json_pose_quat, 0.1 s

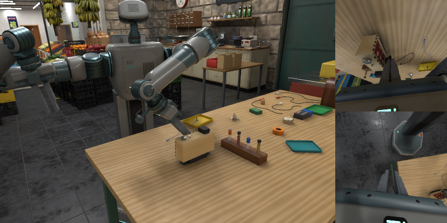R 397 -436 209, -10 18 -98, 10 98 17, 20. L 586 32 85, 0 63 -78, -99 -12 -9, 3. Base. Camera 1307 -343 479, -87 36 -34, 39 92 -4
{"right": {"position": [0.397, -0.436, 0.209], "rotation": [0.056, -0.044, -0.994, -0.088], "gripper": 0.020}, "left": {"position": [0.586, 0.032, 0.085], "rotation": [0.253, -0.716, 0.612, 0.219], "gripper": 0.003}, "base": [0.000, 0.000, 0.000]}

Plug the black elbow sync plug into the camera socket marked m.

{"right": {"position": [0.397, -0.435, 0.209]}, "left": {"gripper": 0.000}}
